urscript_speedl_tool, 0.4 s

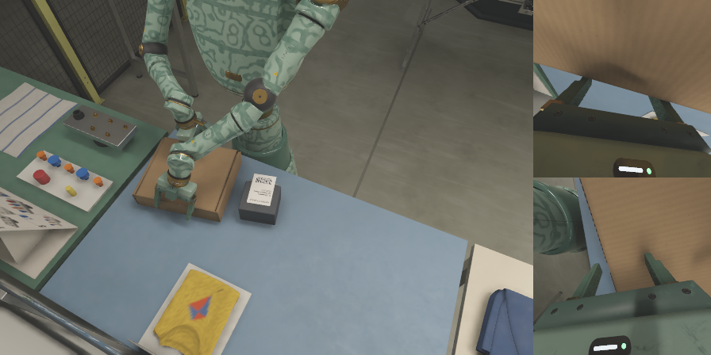R -264 975 793, 12 99 -3, -24 0 -97, 76. L -330 1005 558, -30 90 -33, 92 18 -34, 100. Base. Camera 1060, -2 83 56, 100 3 0

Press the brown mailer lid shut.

speedl(in_tool([-0.001, 0.001, 0.005, 0.02, 0.00, 0.00]), a=5) # right
rq_move(80) # right
speedl(in_tool([0.000, 0.000, 0.000, 0.00, 0.00, 0.00]), a=5) # left
rq_move(23) # left
set_base([0.000, 0.000, 0.000])
